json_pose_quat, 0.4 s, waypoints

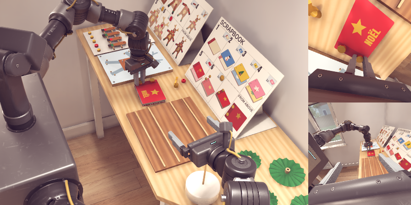R 460 -104 320, -3 98 -19, 100 4 3, 110. L 545 461 32, 0 0 -100, -98 -19 0, 20. Camera 60 -712 1078, 31 66 -68, 91 -42 1
{"right": {"position": [0.460, -0.104, 0.320], "rotation": [0.451, -0.528, -0.561, -0.450], "gripper": 0.110}, "left": {"position": [0.545, 0.461, 0.032], "rotation": [0.001, -0.773, 0.634, 0.000], "gripper": 0.020}}

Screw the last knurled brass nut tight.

{"right": {"rotation": [0.451, -0.528, -0.562, -0.450]}, "left": {"position": [0.545, 0.462, 0.028], "rotation": [-0.002, -0.748, 0.664, -0.001], "gripper": 0.013}}
